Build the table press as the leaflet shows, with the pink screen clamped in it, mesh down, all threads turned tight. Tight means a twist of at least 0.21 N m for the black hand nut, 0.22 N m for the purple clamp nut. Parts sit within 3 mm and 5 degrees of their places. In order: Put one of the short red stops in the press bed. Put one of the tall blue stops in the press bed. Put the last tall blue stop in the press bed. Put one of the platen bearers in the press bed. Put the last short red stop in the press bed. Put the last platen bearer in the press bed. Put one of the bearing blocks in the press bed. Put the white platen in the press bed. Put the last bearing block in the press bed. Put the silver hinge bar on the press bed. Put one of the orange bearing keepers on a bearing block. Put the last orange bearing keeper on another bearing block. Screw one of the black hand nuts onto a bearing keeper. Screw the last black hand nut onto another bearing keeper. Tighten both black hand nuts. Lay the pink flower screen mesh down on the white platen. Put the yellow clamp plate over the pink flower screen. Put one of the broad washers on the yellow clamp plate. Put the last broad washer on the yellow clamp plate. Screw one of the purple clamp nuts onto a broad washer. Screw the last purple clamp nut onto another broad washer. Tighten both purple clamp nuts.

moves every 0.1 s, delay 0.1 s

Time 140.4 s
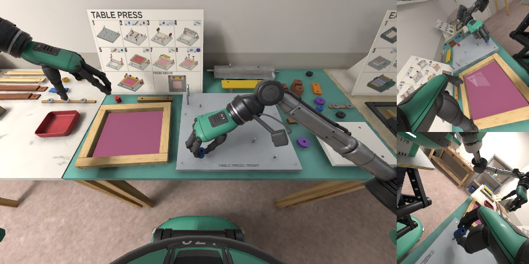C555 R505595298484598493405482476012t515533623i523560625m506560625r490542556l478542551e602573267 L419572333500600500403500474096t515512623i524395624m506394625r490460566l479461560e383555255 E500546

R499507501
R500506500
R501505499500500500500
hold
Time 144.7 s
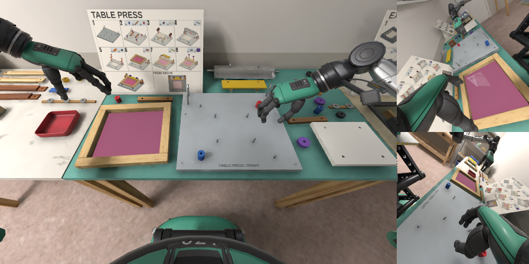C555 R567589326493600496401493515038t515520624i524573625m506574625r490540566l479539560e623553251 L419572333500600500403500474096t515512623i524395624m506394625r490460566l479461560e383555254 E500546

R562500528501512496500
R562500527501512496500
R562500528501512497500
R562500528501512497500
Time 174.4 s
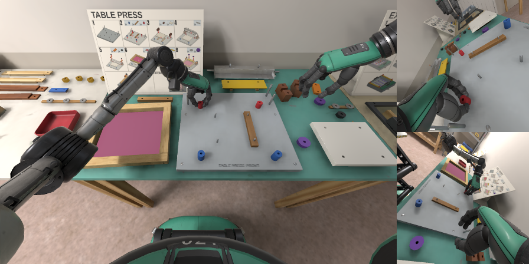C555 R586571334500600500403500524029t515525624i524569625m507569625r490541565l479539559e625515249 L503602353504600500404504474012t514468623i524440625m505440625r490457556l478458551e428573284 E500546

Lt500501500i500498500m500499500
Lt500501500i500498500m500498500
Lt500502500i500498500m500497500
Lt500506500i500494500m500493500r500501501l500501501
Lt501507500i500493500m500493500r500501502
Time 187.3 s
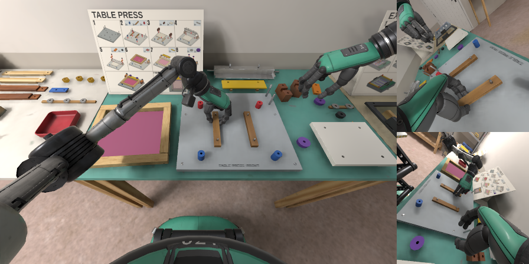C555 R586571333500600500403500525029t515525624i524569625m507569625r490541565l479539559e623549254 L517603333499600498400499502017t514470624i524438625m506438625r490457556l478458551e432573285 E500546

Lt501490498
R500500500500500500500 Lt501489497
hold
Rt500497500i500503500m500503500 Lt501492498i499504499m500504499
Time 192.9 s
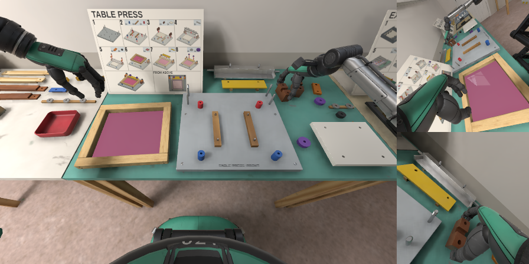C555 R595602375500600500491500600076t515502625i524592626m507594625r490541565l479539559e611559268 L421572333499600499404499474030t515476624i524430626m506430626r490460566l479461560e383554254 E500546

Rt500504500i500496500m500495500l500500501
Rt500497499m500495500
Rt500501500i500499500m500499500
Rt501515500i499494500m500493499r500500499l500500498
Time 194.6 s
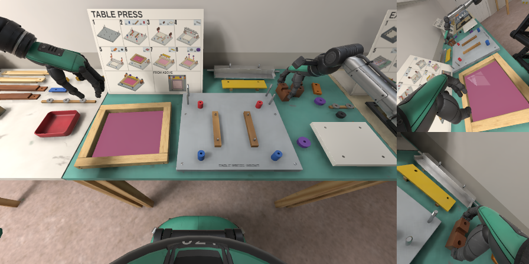C555 R595598375500600499491500600069t515504624i524589625m507589625r490542557l478541552e611558268 L421572333499600499404499474030t515476624i524430626m506430626r490460566l479461560e382554254 E500546

R497454499500501500500i499495500m499494499r500501499
R486454498r500501499
R472460496
R455474494500501500500t500512500
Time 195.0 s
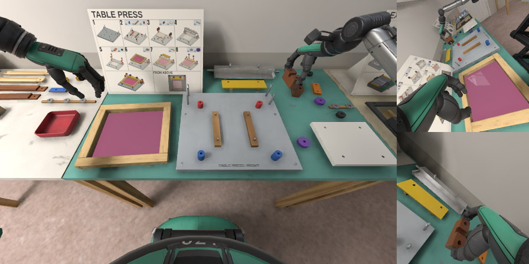C555 R591580374500600500492500600070t515504624i523589625m506589625r490543556l478542551e611553271 L421572333499600499404499474030t515476624i524430626m506430626r490460566l479461560e382554254 E500546

R442488493
R435496492499501500500
R435497492499502500500e481504517
R434498492e478503519
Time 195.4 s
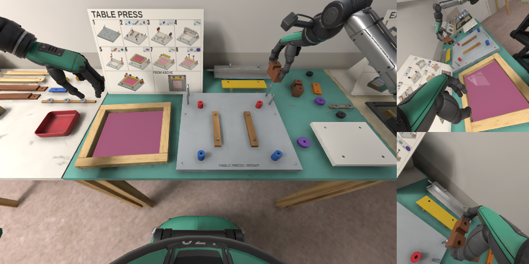C555 R567575371500600499494501600070t515504624i523589625m506589625r490543556l478542551e605555277 L421572333499600499404499474030t515476624i524430626m506430626r490460566l479461560e383554254 E500546

R435498492500501500500e474503520
R435498492500501500500e470504521
R435498492e467502521
R434499492500501500500
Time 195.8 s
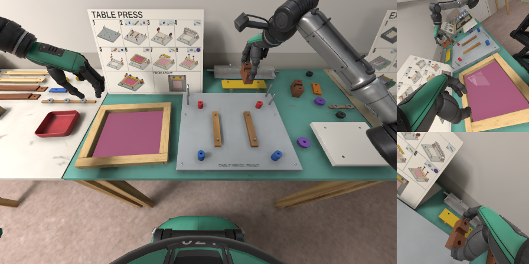C555 R540575368500600499496501600070t515504624i523589625m506589625r490543556l478542551e593556286 L421572333499600499404499474030t515476624i524430626m506430626r490460566l479461560e383554254 E500546

R435497492500502500500
R435498491
R436498492501501500500
R439499492501501500500
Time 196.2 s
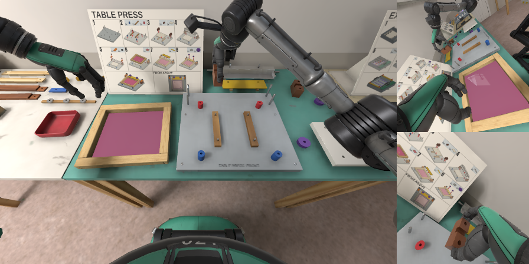C555 R512575365500600499498501600070t515504624i523589625m506589625r490543556l478542551e574556294 L421572333499600499404499474030t515476624i524430626m506430626r490460566l479461560e383554254 E500546

R445500493e459493510
R462508495500501500500e473497505
R480514497
R494512499
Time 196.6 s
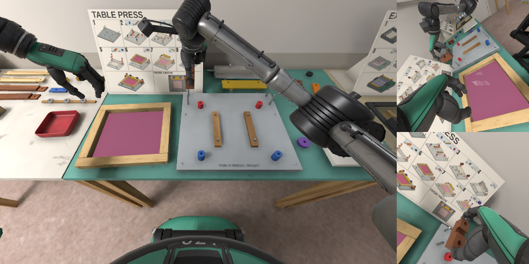C555 R493577363500600499500501600070t515504624i523589625m506589625r490543556l478542551e562555296 L421572333499600499404499474030t515476624i524430626m506430626r490460566l479461560e383554254 E500546

R499504499
hold
hold
hold
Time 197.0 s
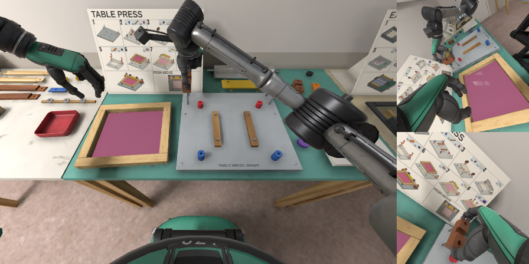C555 R492579362500600500500500600070t515504624i523589625m506589625r490543556l478542551e562556296 L421572333499600499404499474030t515476624i524430626m506430626r490460566l479461560e383554254 E500546

hold
hold
R500503502
R499507504500500499500
R499508503
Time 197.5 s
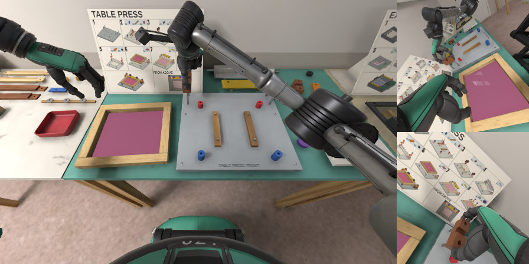C555 R492581363500600499500501600069t515504624i523589625m506589625r490543556l478542551e561556296 L421572333499600499404499474030t515476624i524430626m506430626r490460566l479461560e383554254 E500546

R500506501
R500505499
R500504499
R500504500
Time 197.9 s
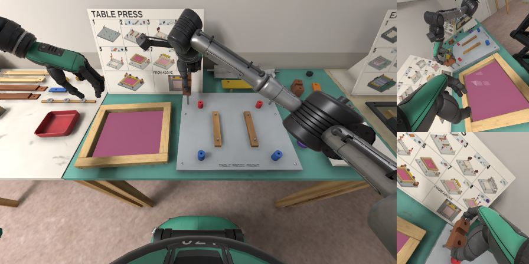C555 R491584363501600499500501600070t515504624i523589625m506589625r490543556l478542551e561557295 L421572333499600499404499474030t515476624i524430626m506430626r490460566l479461560e383554254 E500546

R501504500
hold
hold
Rt499512500i500495500
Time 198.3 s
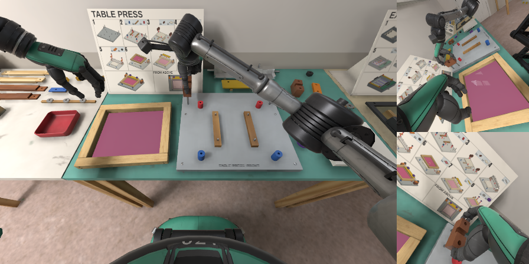C555 R492585363501600499500501600070t515504624i523589625m506589625r490543556l478542551e561558295 L421572333499600499404499474030t515476624i524430626m506430626r490460566l479461560e383554254 E500546

hold
hold
hold
R500508500
R500517500
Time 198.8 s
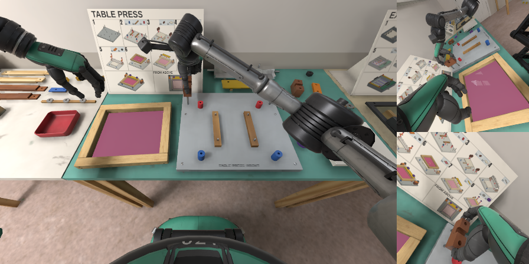C555 R492585364501600500500500600069t514504624i523589625m506589625r490543556l478542551e561558295 L421572333499600499404499474030t515476624i524430626m506430626r490460566l479461560e383554254 E500546

R500522499
R500520499
R500517500
R500514500
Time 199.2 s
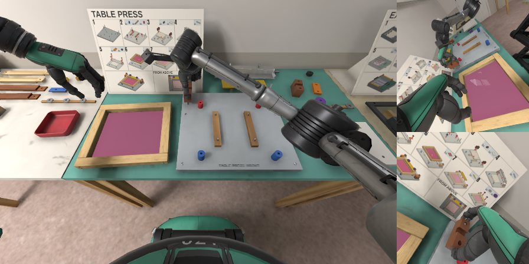C555 R492594363501600499500501600070t514504624i523589625m506589625r490543556l478542551e562562293 L421572333499600499404499474030t515476624i524430626m506430626r490460566l479461560e383554254 E500546

R500508499
hold
hold
R500500500500500499500t501509500i500496500m500495499 Lt500502500i500498500m500498500
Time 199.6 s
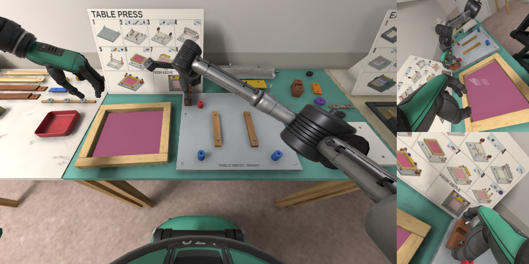C555 R492597363501600500500500600070t514504624i523589625m506589625r490543556l478542551e562563293 L421572333499600499404499474030t515476624i524430626m506430626r490460566l479461560e383554254 E500546

Rt500503500i500499500m500498500 Lt500508500i500492500m500492500
Rt500499500i500501500m500501500 Lt500513500i500487500m500487500
Rt500499500i500502500m500502500 Lt500517500i500483500m500483500
Rt500498500i500502500m500502500 Lt500518500i500483500m500482500
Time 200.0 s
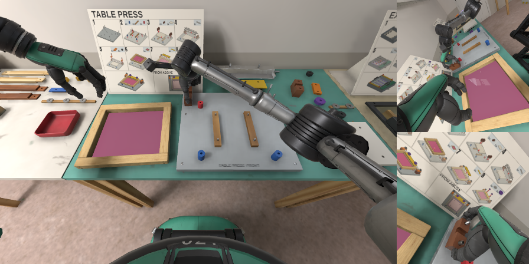C555 R492597364502600500500500600072t514503624i523590625m506590625r490543556l478542551e562563293 L421572333499600499404499474049t515485625i524421626m506421626r490460566l479461560e383554254 E500546

Rt500498500i500503500m500503500 Lt500515500i500485500m500485500
Rt500495500i500506500m500505500r500499501l500499501 Lt500510500
Rt501495500m500505500r500499502
Rr500498506l501498505
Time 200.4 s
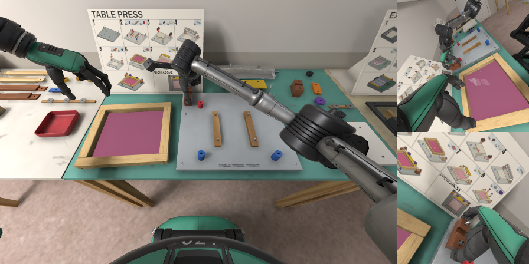C555 R492597364502600500500500600080t514499624i524595625m506594625r490542556l478541551e561563293 L421572333499600499404499474084t515503625i524403626m506404626r490460566l479461560e383554254 E500546

Rr500499504l501499504
Rr500497504l501498504
Rr500498503l500500504
Rr500499503l500500504
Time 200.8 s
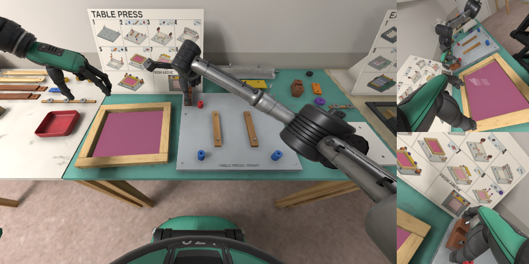C555 R492597364502600500500500600085t515497624i524597625m506596625r490540562l479539556e561563293 L421572333499600499404499474085t515504625i524403626m506403626r490460566l479461560e383554254 E500546

Rr500500502
R500497500 L503500499500499499500
R502483499r500501501 L517502497500494498500
R507470496500500501500r500501501e509488504 L533504495500488497500
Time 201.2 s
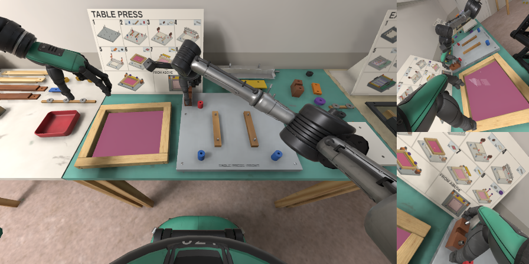C555 R492597363502600499500501600085t515497624i524597625m506596625r490539564l478539559e562562293 L422572333500600499404500472085t515504625i524403626m506403626r490460566l479461560e382554253 E500546

R526470488500501503500r500501501 L548507493500482495500
R545480479500502505500r500500501 L558508491499478494500
R559492473499502506500r500500501 L564509490499476494500
R563498471499502507500 L565508490499476493500
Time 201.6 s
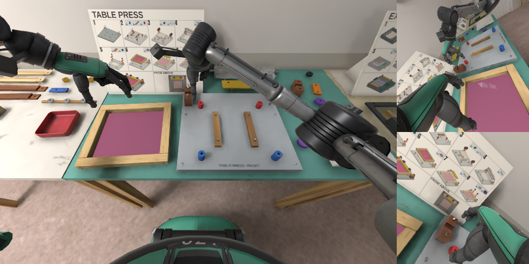C555 R504586358497600501502500600085t515497624i524597625m506596625r490540565l478539560e579564289 L443576330506600499415505447085t515504625i524403626m506403626r490460566l479461560e382557250 E500546

R564502471499502507500e565507462 L564509490498476493500
R563502470499501507500 L564509491497476493500
R564502470499501507500 L564508491497475493500
R565503470499502507500 L564508491497475493500
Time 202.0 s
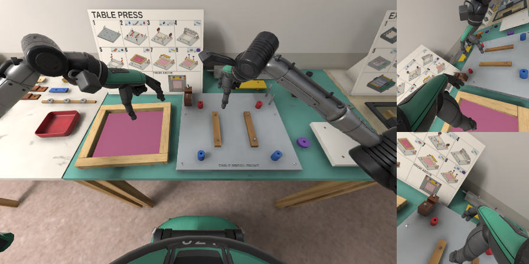C555 R530586346486599501504500600085t515497624i523597625m506596625r490540566l478539560e605565271 L469580327515599499439508421085t515504625i524403626m506403626r490460566l479461560e390566257 E500546

R565503470499502507500 L564508491496476493500
R564502470499502507500 L563508491496477493500
R559502472499502506500 L558508491495478494500
R554502475499502506500 L553507492495480494500
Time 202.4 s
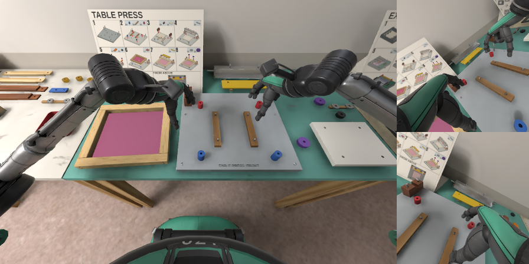C555 R556587334477597501507500600085t515497624i523597625m506596625r490540566l478539560e626549244 L496584323524597500470507405085t515504625i524403626m506403626r490460566l479461560e409578269 E500546

R551501476499501506500 L551507493495481494500
R552501475498501506500e501408454 L552508493494480495500
R549500477499502506500 L547507493494482496500
R542499483500502505500 L537505495496486496500e538501510
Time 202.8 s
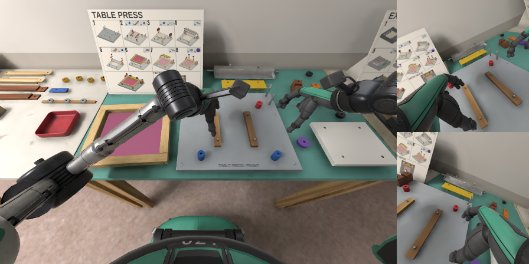C555 R577588323469595500508502600085t515497624i523597625m506596625r490540566l478539560e628514225 L519587320532595500499500400085t515504625i524403626m506403626r490460566l479461560e433584276 E500546

R527500489500501503500 L523503497498492497500e520496508
L510502499499497499500e508496505
R502500499
L499500500500500500500
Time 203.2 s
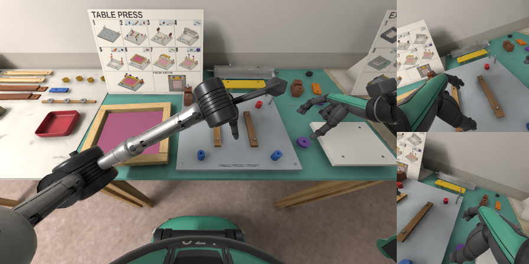C555 R586588319466594501509502600085t515497624i523597625m506596625r490540566l478539560e626508221 L527588319534594501509497400085t515504625i524403626m506403626r490460566l479461560e438583278 E500546

hold
B500498500
B499493500
B498485500
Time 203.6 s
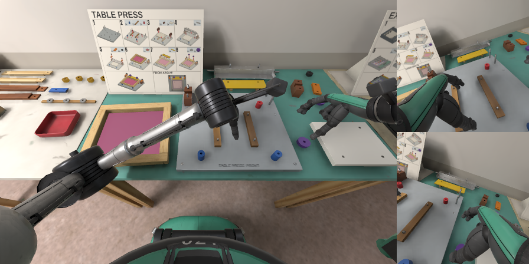C555 R586587320466594501509502600085t515497624i523597625m506596625r490540566l478539560e628508221 L527588319534594501509497400085t515504625i524403626m506403626r490460566l479461560e439583278 E500546

B497476500
B496469499
B495462499
B495457499
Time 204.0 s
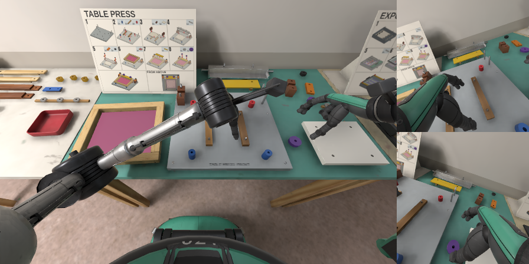C555 R586587319466594501509503600085t515497624i523597625m506596625r490540566l478539560e629508221 L527588319534594501509497400085t515504625i524403626m506403626r490460566l479461560e440583278 E500546

B495452500
B494449499
B493447499
B493447499
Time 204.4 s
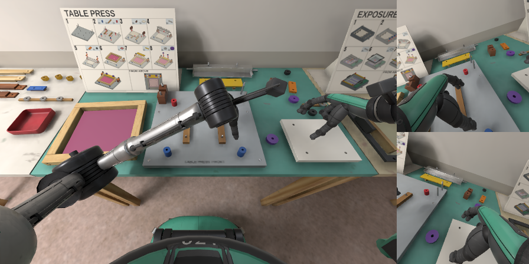C555 R586587319466594501509503600085t515497624i523597625m506596625r490540566l478539560e630508221 L527588319534594501509497400085t515504625i524403626m506403626r490460566l479461560e441583278 E500546

L500499499 B494448500
R499500500 B494451499
B495454499
B495459499
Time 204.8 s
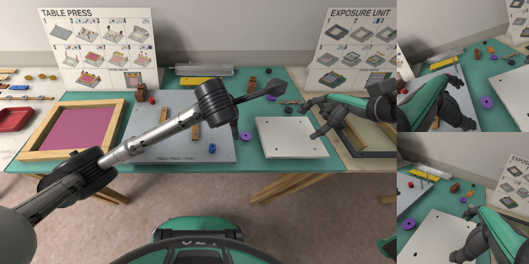C555 R586588319466594501509503600085t515497624i523597625m506596625r490540566l478539560e629508221 L527588319534594501509497400085t515504625i524403626m506403626r490460566l479461560e440583278 E500546

B496465500
B496472500
B498480500
B499488500
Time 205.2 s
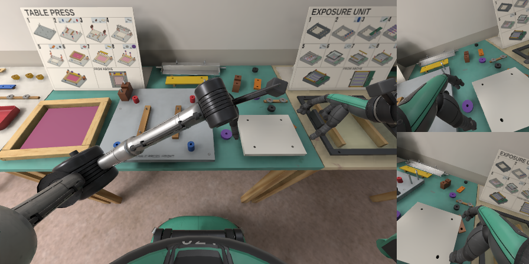C555 R586588319466594501509503600085t515497624i523597625m506596625r490540566l478539560e627508221 L527588319534594501509498400085t515504625i524403626m506403626r490460566l479461560e438583278 E500546

hold
hold
hold
hold
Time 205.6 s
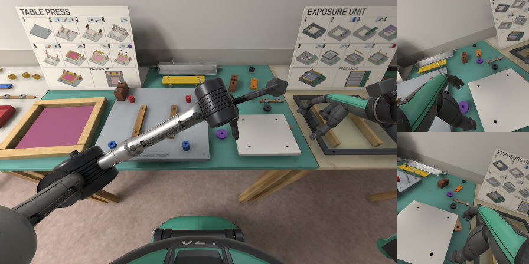C555 R586588319466594501509503600085t515497624i523597625m506596625r490540566l478539560e627508221 L527588319534594501509497400085t515504625i524403626m506403626r490460566l479461560e438583278 E500546

hold
hold
hold
hold
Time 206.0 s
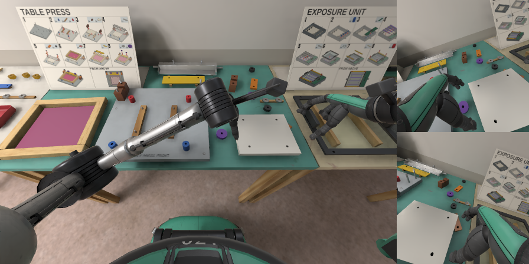C555 R586588319466594501509503600085t515497624i523597625m506596625r490540566l478539560e626508221 L527588319534594501509497400085t515504625i524403626m506403626r490460566l479461560e438583278 E500546

R501509501 L501509500
R502517502500499500500 L502517501
R502515501 L501514501
hold
